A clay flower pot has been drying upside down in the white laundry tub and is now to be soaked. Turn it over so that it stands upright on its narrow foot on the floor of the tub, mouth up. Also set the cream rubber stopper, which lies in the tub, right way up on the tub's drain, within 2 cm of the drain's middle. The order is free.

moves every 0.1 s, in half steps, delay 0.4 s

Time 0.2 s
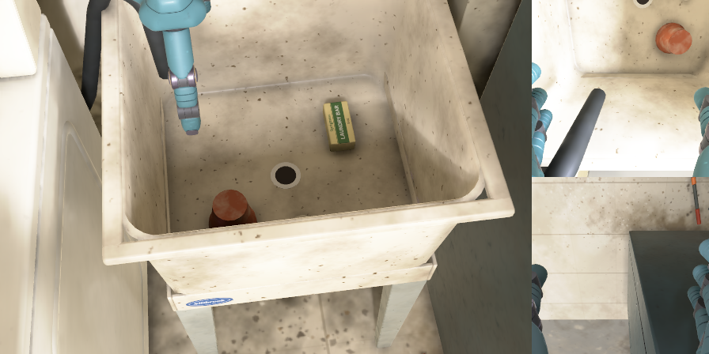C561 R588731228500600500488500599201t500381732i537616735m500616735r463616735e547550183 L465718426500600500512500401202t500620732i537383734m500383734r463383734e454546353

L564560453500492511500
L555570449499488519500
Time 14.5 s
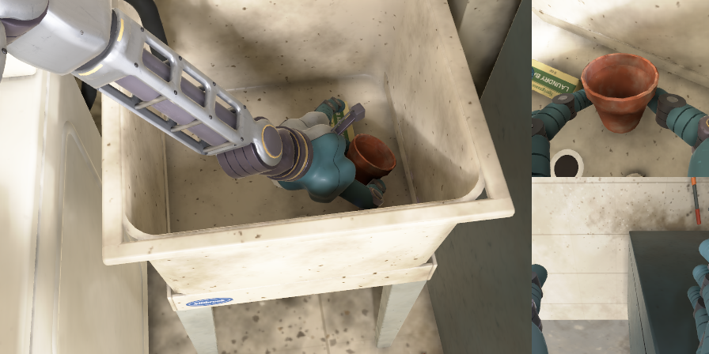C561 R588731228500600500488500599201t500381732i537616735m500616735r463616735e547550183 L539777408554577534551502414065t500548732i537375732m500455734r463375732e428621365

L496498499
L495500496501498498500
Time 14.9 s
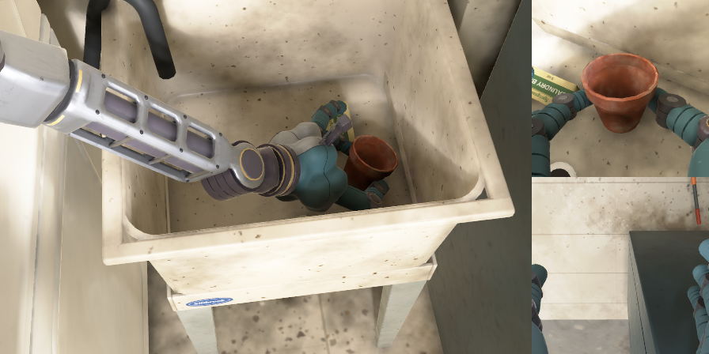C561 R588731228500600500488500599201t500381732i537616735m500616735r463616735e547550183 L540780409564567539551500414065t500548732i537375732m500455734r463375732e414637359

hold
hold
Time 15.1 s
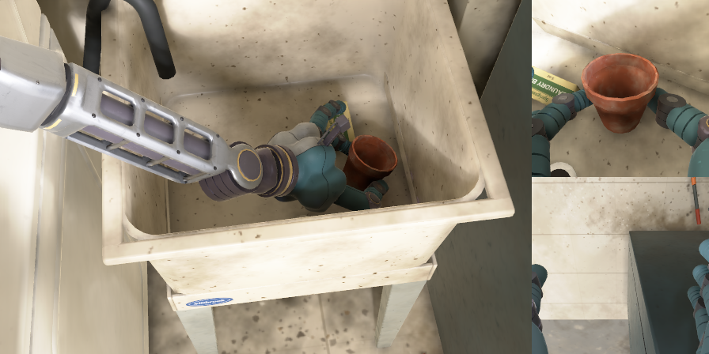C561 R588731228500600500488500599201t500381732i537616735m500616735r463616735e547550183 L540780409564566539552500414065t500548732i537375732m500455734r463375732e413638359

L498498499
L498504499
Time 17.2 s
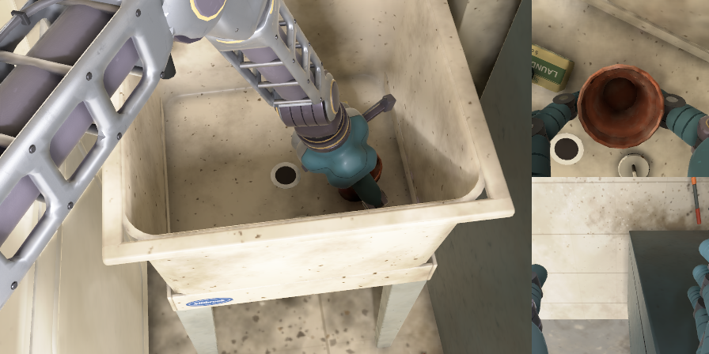C561 R588731228500600500488500599201t500381732i537616735m500616735r463616735e546550184 L537785408527595514552498414063t500547731i537375732m500456734r463375732e477603357

Lt500499500m500501500
R499498497 L499494497t500501500m500499500
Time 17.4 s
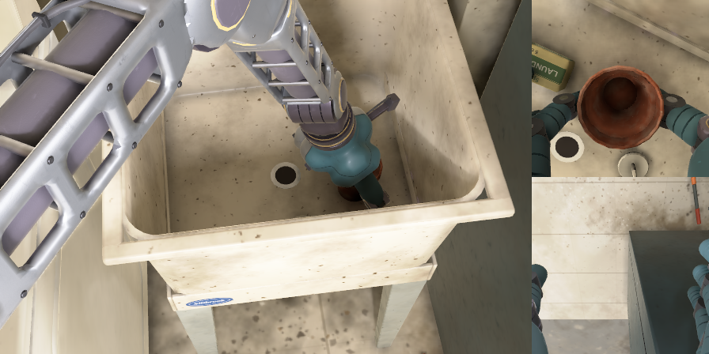C561 R588731228500600500488500599201t500381732i537616735m500616735r463616735e546550184 L537785408525596514552499415063t500547731i537375732m500456734r463375732e482602355

Lt500502500m500499500
Lt500502500m500498500
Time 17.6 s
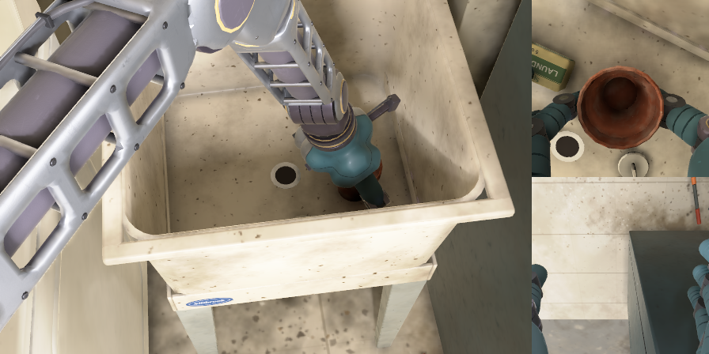C561 R588731228500600500488500599201t500381732i537616735m500616735r463616735e546550184 L537785408525596515552500415063t500547731i537375732m500456734r463375732e483602355

L498492499t500503500m500498500
L498476499499498502500t500508500i500485493m500492500r500485493
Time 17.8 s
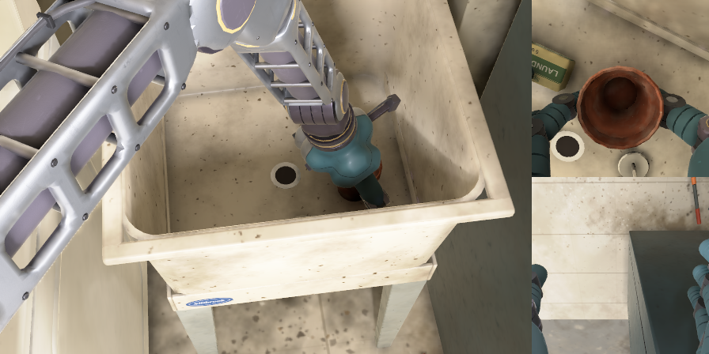C561 R588731228500600500488500599201t500381732i537616735m500616735r463616735e546550184 L537785408524596515552500415065t500548731i537375732m500455734r463375732e483602354

L497456497499496504500t500513500i500478488m500487500r500478488
L497428492495490507500t500515500i500478487m500485500r500478487
L486412486494486510500i500479486r500479486
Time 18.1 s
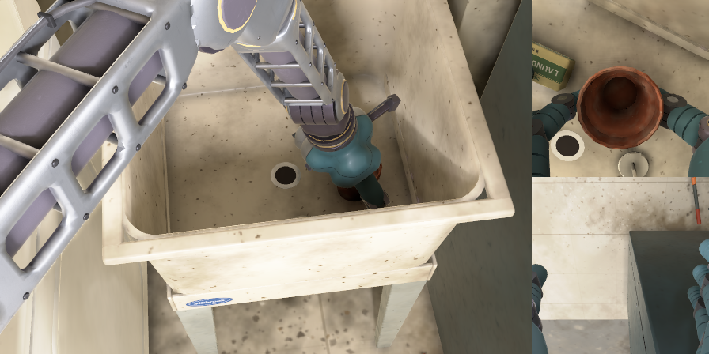C561 R588731228500600500488500599201t500381732i537616735m500616735r463616735e547550183 L537785407524596515552500415067t500549731i537375732m500454734r463375732e483602354

L476408475492480514500i500483487r500483487
L459420462489476517500i500487490r500487490
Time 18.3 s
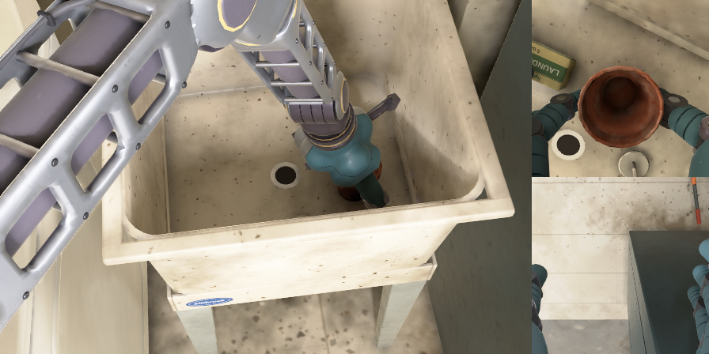C561 R588731228500600500488500599201t500381732i537616735m500616735r463616735e547550183 L537784408524596515553500415072t500551731i537372731m500451734r463372731e484601354

L445450450485472520500i500493494r500493494
R498496499 L434482443485472522500i500496497r500496497
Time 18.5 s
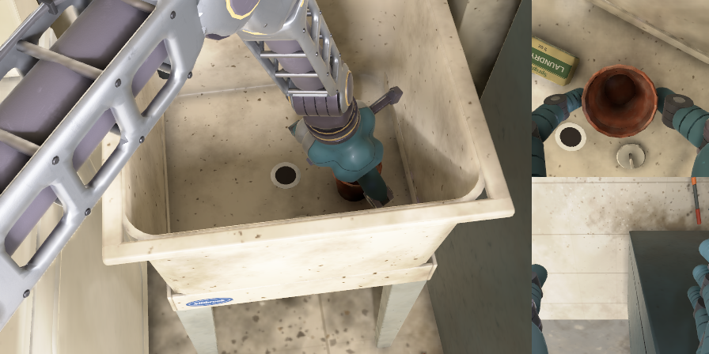C561 R588731228500600500488500599201t500381732i537616735m500616735r463616735e547550183 L537778407522597514555500417090t500560731i537356722m500441734r463356722e487594353

L434514439483472521500
L438530445484472517500
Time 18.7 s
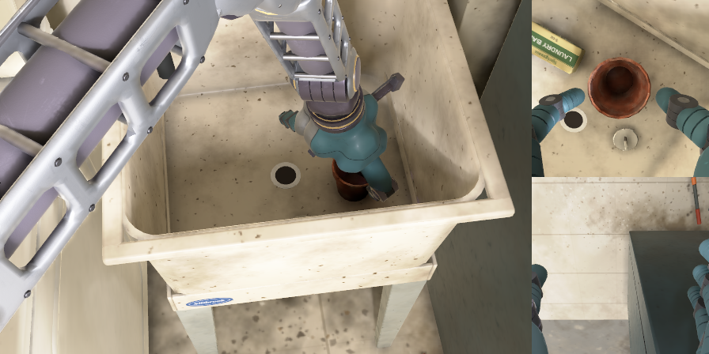C561 R588731228500600500488500599201t500381732i537616735m500616735r463616735e547550183 L535769405517598514561500421100t500565731i537343713m500437734r463343713e491584349

L449536456485476516500i500499499r500499499
L463532468488482513500
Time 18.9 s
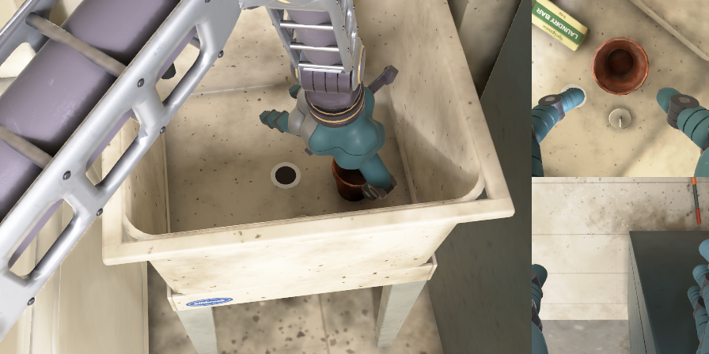C561 R588731228500600500488500599201t500381732i537616735m500616735r463616735e547550183 L531763401513598512566500425101t500566731i537338708m500437734r463338708e497577344

L478524480492488510500
L486518486495494507500
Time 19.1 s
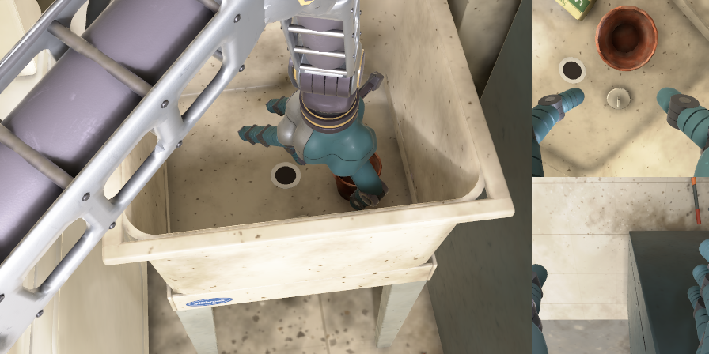C561 R588731228500600500488500599201t500381732i537616735m500616735r463616735e547550184 L522764394504600506576501435101t500566731i537337708m500436734r463337708e502577341

L492508493499498504500
hold
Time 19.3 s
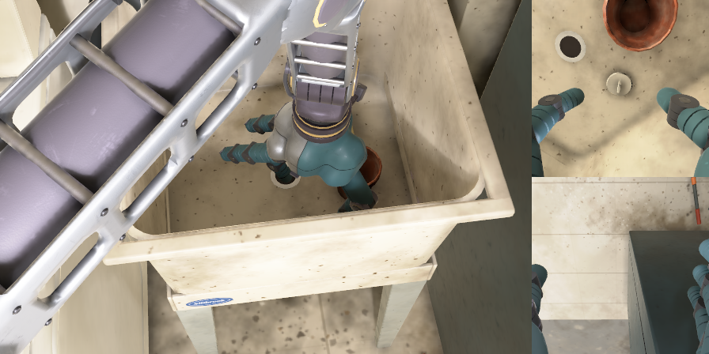C561 R588731228500600500488500599201t500381732i537616735m500616735r463616735e547550184 L518767390500600502580501441101t500566731i537336707m500436734r463336707e504580339

hold
L501496498500500500500
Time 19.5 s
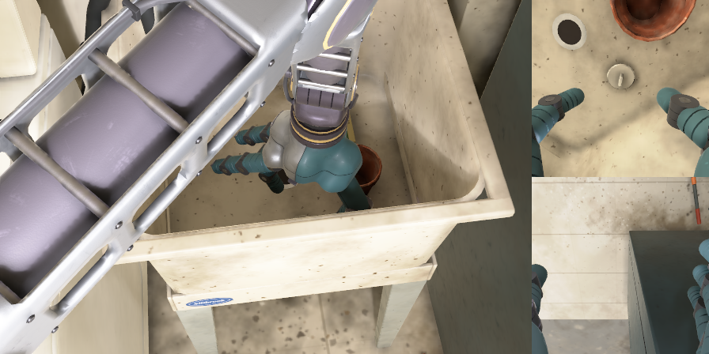C561 R588731228500600500488500599201t500381732i537616735m500616735r463616735e546550184 L514771387495600497584502446101t500566731i537336707m500436734r463336707e506584339

hold
L498496499
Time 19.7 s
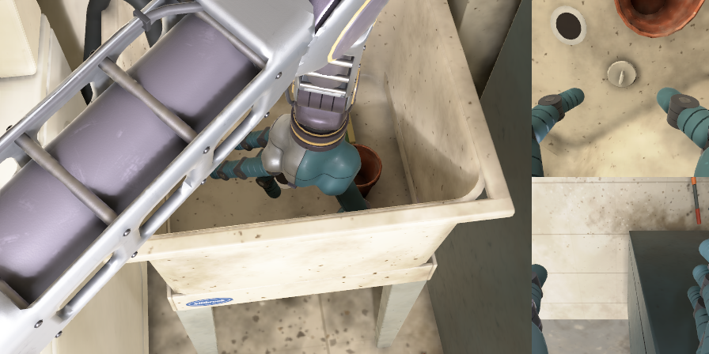C561 R588731228500600500488500599201t500381732i537616735m500616735r463616735e546550184 L513772386494600496585503447101t500566731i537336707m500436734r463336707e507586338

L498496499t500497500m500503500
L498502499t500491500m500508500
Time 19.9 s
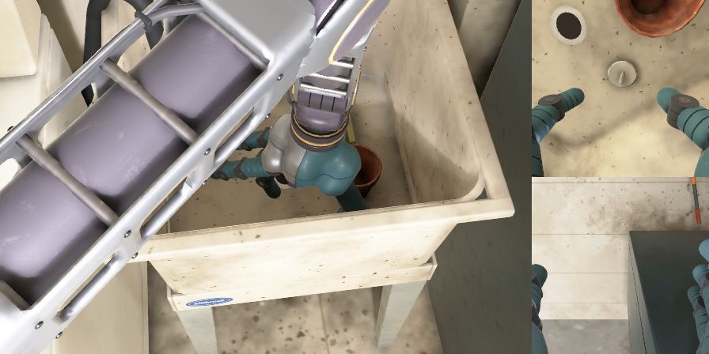C561 R588731228500600500488500599201t500381732i537616735m500616735r463616735e546550184 L513772386494600496585503447101t500566731i537336707m500436734r463336707e507586338

L499510497t500488500m500512500
L499518497t500488500m500512500
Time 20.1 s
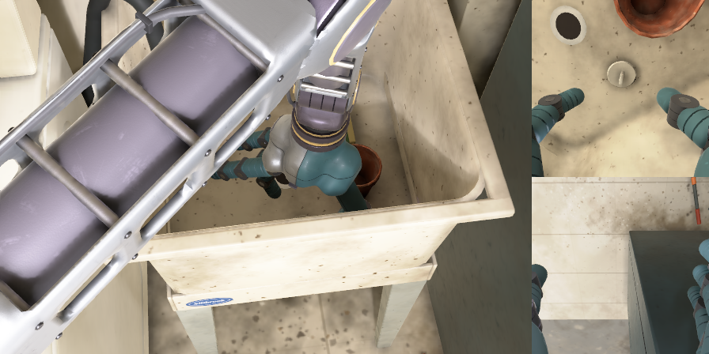C561 R588731228500600500488500599201t500381732i537616735m500616735r463616735e546550184 L514772386494600496585503447101t500566731i537336707m500436734r463336707e507586338

L499520497t500488500m500512500
L501520498t500489500m500512500
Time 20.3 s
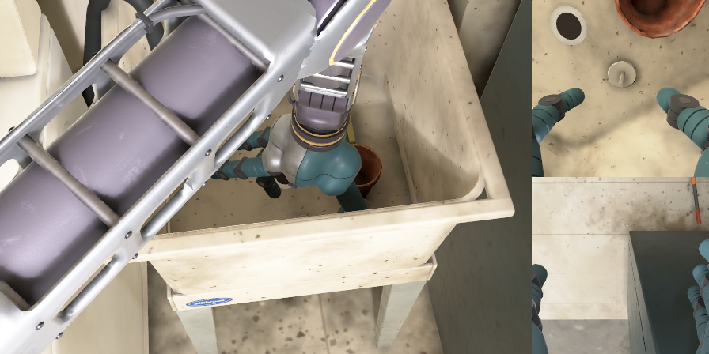C561 R588731228500600500488500599201t500381732i537616735m500616735r463616735e547550184 L513773386494600496585503447099t500565731i537336707m500438734r463336707e507586338

L499520497t500489500m500512500
L499520497t500489500m500511500
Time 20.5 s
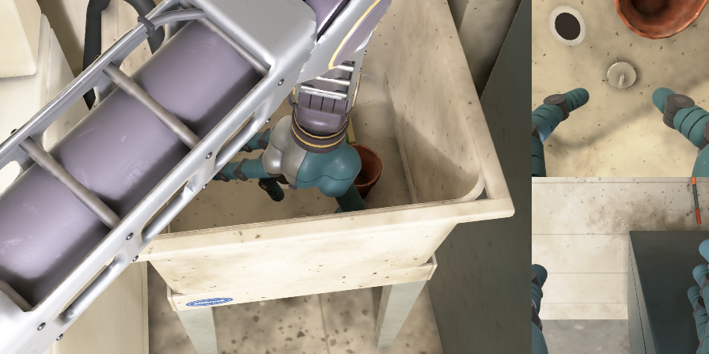C561 R588731228500600500488500599201t500381732i537616735m500616735r463616735e546550184 L513774386493600496585503447084t500557732i537336707m500445734r463336707e507588338

L499520497500500500500t500489500m500511500
L500518500t500494500m500500501
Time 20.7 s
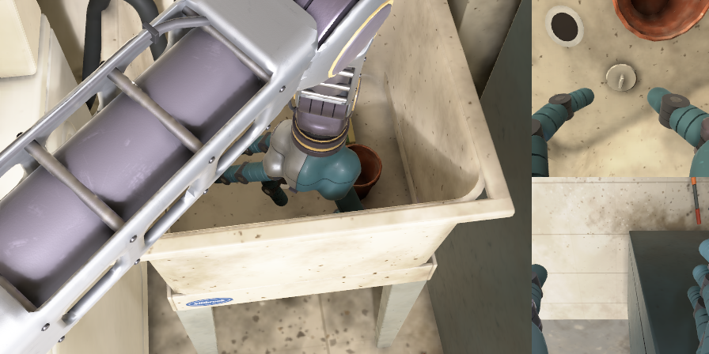C561 R588731228500600500488500599201t500381732i537616735m500616735r463616735e546550184 L513776386493600496585503447074t500553732i537336707m500450734r463336707e508590338

L499520497i500502501m500504499r500502501
L499516497t500499500i500500499m500502500r500500499
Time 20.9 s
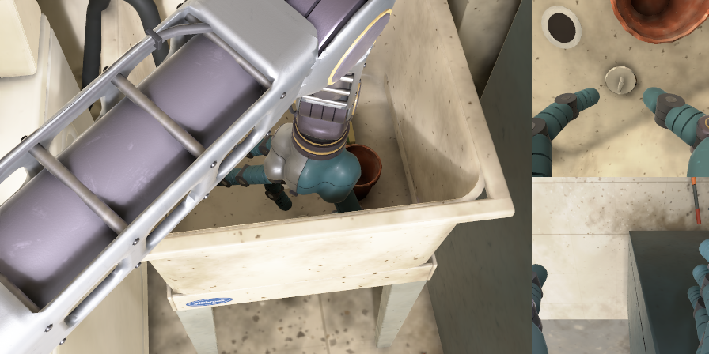C561 R588731228500600500488500599201t500381732i537616735m500616735r463616735e546550184 L514780386493600495585503447056t500545732i537336707m500460734r463336707e508593338

L499512497t500496500i500499499m500505500r500499499
L500508500
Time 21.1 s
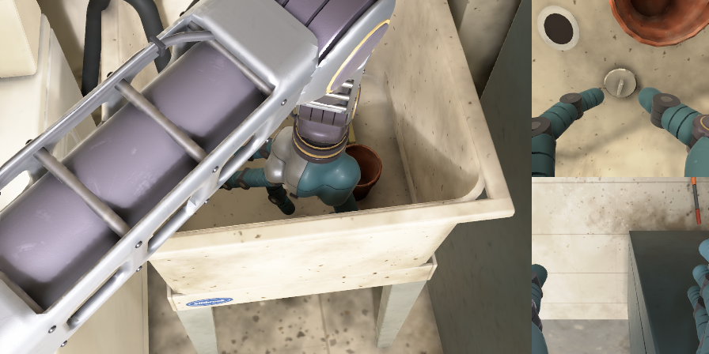C561 R588731228500600500488500599201t500381732i537616735m500616735r463616735e546550184 L514782386493600495585503447044t500538732i537336707m500466734r463336707e508595338

L499506497t500500501m500501500
Lt500497499i500504504m500507498r500504504
